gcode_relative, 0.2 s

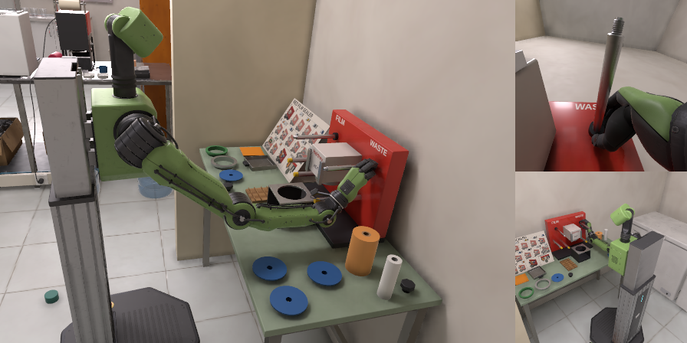R 781 -221 264, 94 28 17, -6 -37 93, 20, tips 14 27 124, 23 64 125, 6 60 125, -10 43 56. Base. Camera -13 -1106 775, 36 82 -44, 93 -37 8

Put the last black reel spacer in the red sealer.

G91 G1 X-0.5 Y-0.3 Z-0.6 A0.0 B0.0 C0.0 S5.6
M100 (thumb) 0.1 -7.5 1.6
M100 (index) 0.8 2.9 1.3
M100 (middle) 0.3 2.4 1.5
